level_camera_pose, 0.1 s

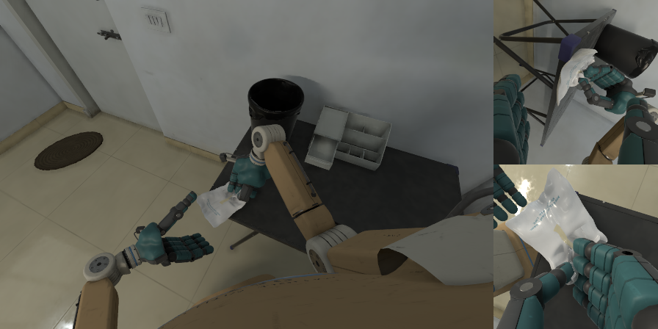R -15 698 384, -29 95 -12, 10 15 98, 0, tips 0 -13 181, 43 6 184, 14 7 184, -14 7 184, -43 6 184. L -167 686 260, 77 25 59, -10 -86 50, 156, tips 0 97 181, 43 -93 184, 14 -93 184, -14 -93 184, -43 -93 184. Camera 1488, 0 81 59, 100 0 0
R496674346471595488510515598000t500500500i500500500m500500500r500500500l500500500 L458672315577525559490414550156t500500500i500500500m500500500r500500500l500500500

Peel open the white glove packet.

Rt500529485i500488495m500488495r500488495l500488495 L459671314579526555488418556156
